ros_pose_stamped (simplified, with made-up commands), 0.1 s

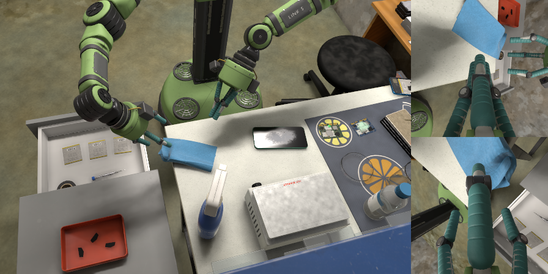R 552 -341 293, 0 57 -82, 87 -41 -29, 76. L 546 -185 341, 48 -57 -67, 42 -52 74, 2. Camera 1010 -369 1051, -48 17 -86, 25 97 5
right_pose: {position: {x: 0.5524, y: -0.3410, z: 0.2935}, orientation: {x: -0.826, y: -0.477, z: -0.149, w: 0.262}}
right_gripper: {position: 0.0756}
left_pose: {position: {x: 0.5463, y: -0.1846, z: 0.3407}, orientation: {x: 0.859, y: 0.309, z: 0.141, w: 0.382}}
left_gripper: {position: 0.0018}

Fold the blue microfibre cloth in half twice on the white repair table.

right_pose: {position: {x: 0.5503, y: -0.3298, z: 0.3055}, orientation: {x: -0.843, y: -0.487, z: -0.114, w: 0.198}}
right_gripper: {position: 0.0726}
left_pose: {position: {x: 0.5462, y: -0.1842, z: 0.3410}, orientation: {x: 0.859, y: 0.309, z: 0.142, w: 0.382}}
left_gripper: {position: 0.0000}
